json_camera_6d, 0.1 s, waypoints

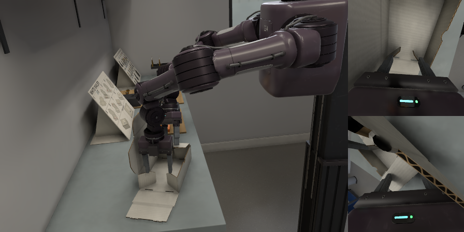R -13 106 1153, 3 100 -5, -50 6 86, 81. L -53 185 994, 8 92 38, 99 -2 -17, 70. Base. Camera 1476, -8 -92 -38
{"right": {"position": [-0.013, 0.106, 1.153], "rotation": [-0.866, 0.007, -0.500, -0.499, 0.058, 0.865], "gripper": 0.081}, "left": {"position": [-0.053, 0.185, 0.994], "rotation": [0.146, -0.387, 0.911, 0.986, -0.022, -0.167], "gripper": 0.070}, "base": [0.000, 0.000, 0.000]}

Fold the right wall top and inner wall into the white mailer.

{"right": {"position": [-0.017, 0.114, 1.148], "rotation": [-0.859, -0.046, -0.510, -0.508, -0.053, 0.860], "gripper": 0.081}, "left": {"position": [-0.049, 0.193, 0.996], "rotation": [0.153, -0.388, 0.909, 0.983, -0.032, -0.179], "gripper": 0.070}, "base": [0.000, 0.000, 0.000]}
